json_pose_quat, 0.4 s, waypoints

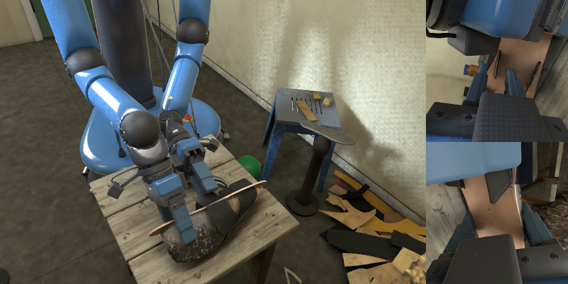R 656 -192 486, 61 2 -79, 79 3 61, 72. L 626 -104 524, 99 -8 -12, -13 -7 -99, 30. Camera 985 -344 1052, -62 42 -66, 55 84 3
{"right": {"position": [0.656, -0.192, 0.486], "rotation": [0.228, 0.657, 0.680, 0.232], "gripper": 0.072}, "left": {"position": [0.626, -0.104, 0.524], "rotation": [0.430, -0.530, 0.531, -0.503], "gripper": 0.030}}

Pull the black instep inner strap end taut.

{"right": {"position": [0.656, -0.193, 0.488], "rotation": [0.225, 0.658, 0.679, 0.235], "gripper": 0.087}, "left": {"position": [0.602, -0.101, 0.528], "rotation": [0.432, -0.528, 0.529, -0.505], "gripper": 0.044}}
